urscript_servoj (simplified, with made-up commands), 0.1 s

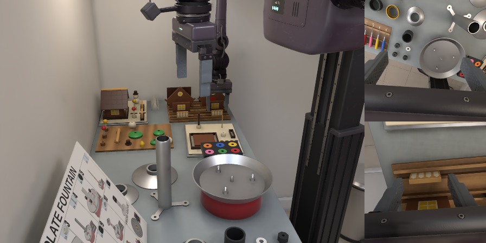R joints 16 96 -100 110 -6 -15 16, 93 -455 55, 0 0 -100, 96 -27 0, 66. L joints 130 34 -123 106 -73 29 156, 474 169 427, 0 0 -100, 0 -100 0, 110. Torso joints 866. Base. Camera 741 804 665, -32 -84 -43, -93 36 0
right: servoj([0.2728, 1.6741, -1.7467, 1.9281, -0.1031, -0.2556, 0.2814])
right: rq_move(101)
left: servoj([2.2767, 0.6004, -2.1543, 1.8424, -1.2773, 0.5057, 2.7179])
left: rq_move(0)
set_torso([0.866])
set_base([0.000, 0.000, 0.0000])

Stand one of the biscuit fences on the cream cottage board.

right: servoj([0.2634, 1.6226, -1.7527, 1.8790, -0.0834, -0.2594, 0.2852])
left: servoj([2.2771, 0.6019, -2.1547, 1.8437, -1.2773, 0.5052, 2.7176])
set_base([0.000, 0.000, -0.0002])
